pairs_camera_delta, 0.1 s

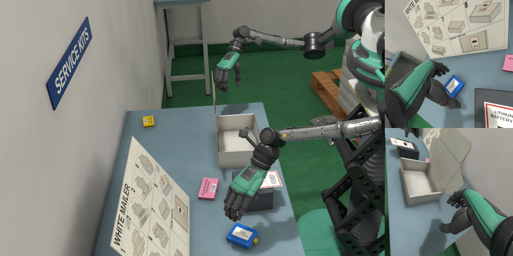R 160 -171 1754, 12 91 39, -71 35 -61, 60, tips 15 9 125, 21 84 125, 4 85 125, -13 85 121, -28 86 109. L 145 223 1249, 8 83 55, 79 -38 47, 89, tips 15 5 125, 21 -99 125, 4 -99 125, -12 -100 122, -28 -99 105. Base. Camera 1830, -7 -83 -55

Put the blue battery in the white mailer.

R: position x=+0 y=+0 z=+0 grip=+1 thumb thumb_x=+0 thumb_y=+0 thumb_z=+0 index index_x=+0 index_y=+0 index_z=+0 middle middle_x=+0 middle_y=+0 middle_z=+0 ring ring_x=+0 ring_y=+0 ring_z=+0 little little_x=+0 little_y=+0 little_z=+0 | L: position x=-8 y=+22 z=-18 rotation rx=-1.0 ry=-11.2 rz=-7.4 grip=-1 thumb thumb_x=+0 thumb_y=+0 thumb_z=+0 index index_x=+0 index_y=+0 index_z=+0 middle middle_x=+0 middle_y=+1 middle_z=+0 ring ring_x=+0 ring_y=+0 ring_z=+0 little little_x=+0 little_y=+0 little_z=+0 | base forward=+0 left=+0 turn_left=+0.0
